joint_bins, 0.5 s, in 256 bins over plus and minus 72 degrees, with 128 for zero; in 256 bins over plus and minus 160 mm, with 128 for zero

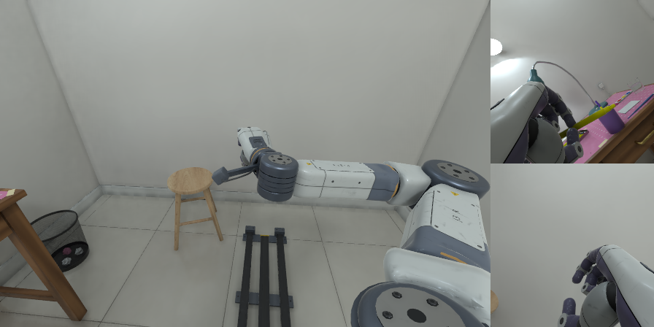R joints 68 88 -61 138 9 -79 84, 518 -420 186, 67 -36 -64, 57 -31 76, 12, tips 17 28 107, 18 66 108, 7 43 74, -10 40 66, -22 39 60. L joints 34 48 -18 138 1 -83 49, 557 299 174, 74 19 -65, -63 -16 -76, 0, tips 18 -37 106, 19 -52 108, 7 -45 63, -10 -43 56, -22 -42 51. Torso joints 452. Base. Head -43 29. Camera 117 -62 441, 64 -60 -48, -68 -73 0

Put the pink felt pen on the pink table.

128 128 128 128 128 128 128 32 128 128 128 128 128 128 128 128 128 128 128 128 128 128 128 128 128 128 128 128 128 128 0 128 128 128 128 128 128 128 128 128 128 128 128 128 128 128 128 128 128 127 128 128
